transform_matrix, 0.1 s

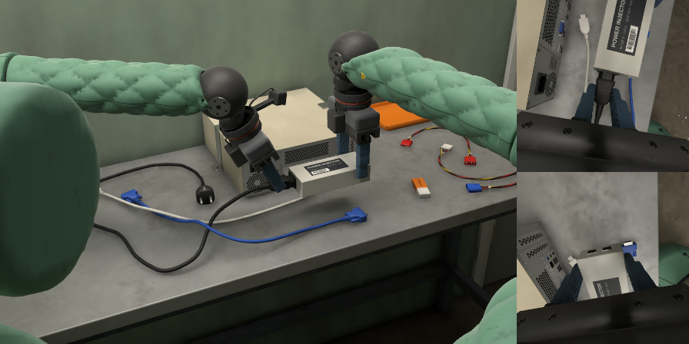R 863 -54 890, 0 -1 -100, -71 -70 0, 61. L 763 63 885, 29 -30 -91, -72 -70 0, 23. Camera -82 -306 1436, 78 37 -50, 40 -91 -5
right matrix: 0.700 -0.714 0.005 0.863 -0.714 -0.700 -0.011 -0.054 0.011 0.004 -1.000 0.890; gripper: 0.061
left matrix: 0.634 -0.717 0.290 0.763 -0.651 -0.697 -0.300 0.063 0.417 0.001 -0.909 0.885; gripper: 0.023

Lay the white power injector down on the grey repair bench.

right matrix: 0.705 -0.709 -0.014 0.859 -0.709 -0.705 0.005 -0.049 -0.013 0.007 -1.000 0.890; gripper: 0.051
left matrix: 0.626 -0.717 0.307 0.772 -0.644 -0.697 -0.315 0.055 0.440 -0.001 -0.898 0.885; gripper: 0.000
